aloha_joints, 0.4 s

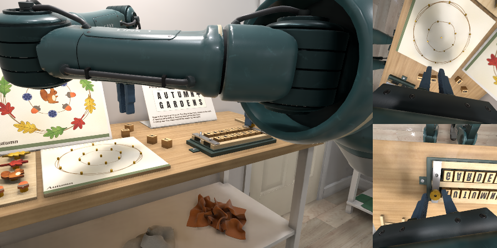R joints 101 32 -98 107 -81 85 57, 419 -95 54, -1 0 -100, -29 96 0, 34. L joints 94 58 -78 97 -85 104 -31, 464 302 119, -1 -2 -100, 95 30 -1, 18. Torso joints 277. Base. Camera -133 480 234, 83 -49 -25, -51 -86 2
[1.632, 1.005, -1.353, 1.701, -1.480, 1.823, -0.547, 0.16, 1.771, 0.559, -1.713, 1.865, -1.409, 1.489, 0.993, 0.31, 0.277, 0.000, 0.000, 0.000]

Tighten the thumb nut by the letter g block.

[1.635, 1.004, -1.352, 1.699, -1.478, 1.826, -0.547, 0.16, 1.748, 0.560, -1.683, 1.863, -1.425, 1.514, 0.132, 0.31, 0.276, 0.000, 0.000, 0.000]
